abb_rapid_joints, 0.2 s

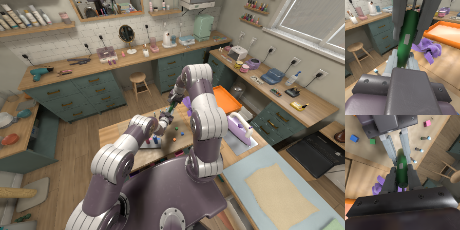R joints 16 28 32 79 21 36 18, 517 -273 220, 18 17 -97, 75 61 25, 26. L joints -44 61 32 68 0 -60 -15, 519 -254 167, 70 -68 -19, -71 -66 -26, 26. Torso joints 862. Base. Camera 10 -33 868, 53 -25 -81, -42 -91 0
T_ROB_R: MoveAbsJ [16.3,27.6,31.6,79.3,21.3,36.3,17.7], vmax, fine, tool0;
T_ROB_R: g_MoveTo 26.4;
T_ROB_L: MoveAbsJ [-44.0,61.4,32.1,67.6,-0.1,-60.1,-15.3], vmax, fine, tool0;
T_ROB_L: g_MoveTo 25.9;
Set_torso [861.6];
Set_base [0.0,0.0,0.0];

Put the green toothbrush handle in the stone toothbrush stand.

T_ROB_R: MoveAbsJ [16.2,27.6,31.6,79.3,21.4,36.3,17.7], vmax, fine, tool0;
T_ROB_R: g_MoveTo 16.4;
T_ROB_L: MoveAbsJ [-44.0,61.3,32.1,67.7,-0.1,-59.9,-15.1], vmax, fine, tool0;
T_ROB_L: g_MoveTo 0.0;
Set_base [-0.2,0.2,0.0];
